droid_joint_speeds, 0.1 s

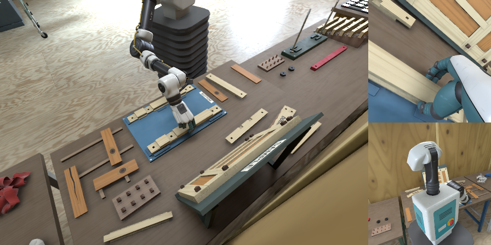R joints 10 43 80 37 -57 10, 476 -539 865, -2 1 -100, 97 -26 -2, 39, tips 15 19 124, 24 73 125, 6 73 125, -10 42 56, -22 41 51. Torso joints 408. Base. Camera 831 -923 1560, -43 44 -79, 77 64 -6

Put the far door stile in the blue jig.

[0.02, -0.03, -0.07, -0.01, 0.04, -0.04, 0.75, 0.000, 0.000, 0.000, 0.000, 0.000, 0.000, 0.000, 0.000, 0.000, 0.000, 0.000, 0.000, 0.000, 0.000, 0.000, 0.000, 0.000, 0.000, 0.00]
